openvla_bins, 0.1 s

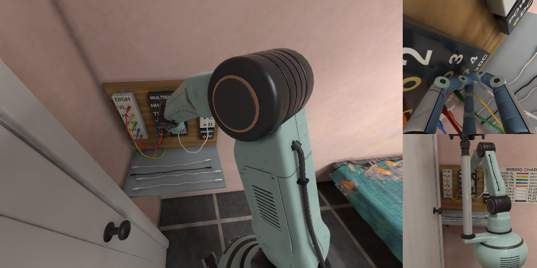R -128 -35 723, -6 13 99, 6 99 -13, 0, tips 0 -3 143, 9 2 146, -9 3 145. Base. Head -25 43. Camera 1544, 0 -73 -69

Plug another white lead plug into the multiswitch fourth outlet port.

128 128 128 128 128 128 17 128 126 128 131 130 129 125 129 129 128 128 128 128 128
